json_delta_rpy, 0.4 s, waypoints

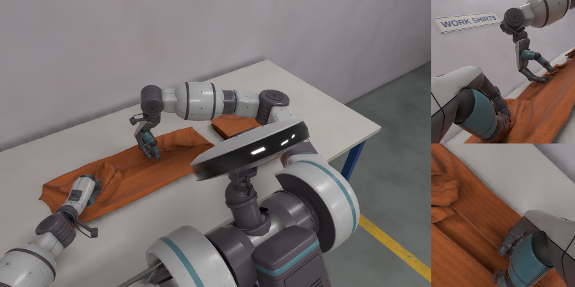R 738 -50 841, -47 -8 -88, 87 14 -48, 29, tips 21 33 153, 30 83 155, 6 83 154. L 680 208 846, 51 -44 -74, -57 48 -67, 0, tips 22 -55 149, 30 -67 153, 6 -67 153. Base. Camera -195 379 1792, 59 -47 -66, -59 -80 4

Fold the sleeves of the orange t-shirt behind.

{"right": {"position": {"x": 0.7, "y": 42.6, "z": 0.1}, "rotation": {"roll": 0.2, "pitch": -0.5, "yaw": 2.1}, "grip": 0.24, "thumb": {"thumb_x": 0.1, "thumb_y": -0.2, "thumb_z": 0.0}, "index": {"index_x": 0.0, "index_y": 0.1, "index_z": 0.0}, "middle": {"middle_x": 0.0, "middle_y": 0.5, "middle_z": 0.2}}, "left": {"position": {"x": -0.1, "y": -0.2, "z": 0.3}, "thumb": {"thumb_x": 2.1, "thumb_y": -14.1, "thumb_z": -6.0}, "index": {"index_x": -0.9, "index_y": 12.7, "index_z": -5.3}, "middle": {"middle_x": 0.6, "middle_y": 3.9, "middle_z": -2.5}}, "base": {"forward": 0.1, "left": 0.0, "turn_left": 0.0}}
